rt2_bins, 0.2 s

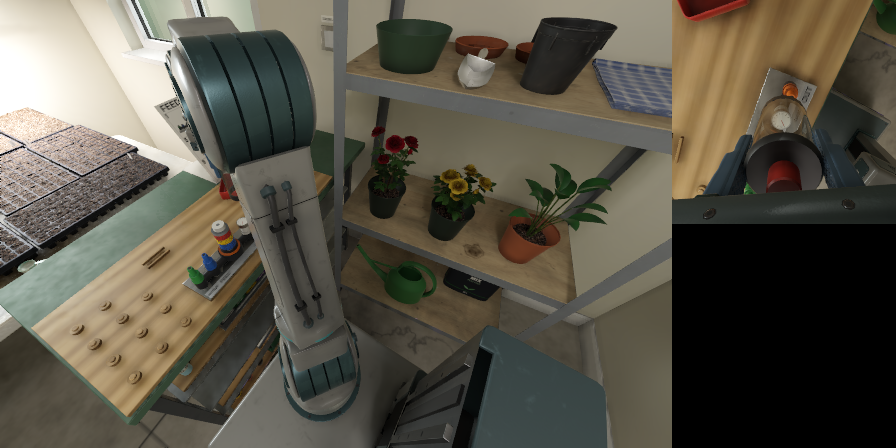R 467 -196 1079, -1 0 -100, -84 -54 1, 54. Base. Camera -32 85 1458, 37 -55 -75, -83 -56 0

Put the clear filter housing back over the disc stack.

0 121 166 127 127 128 139 152 128 128 128
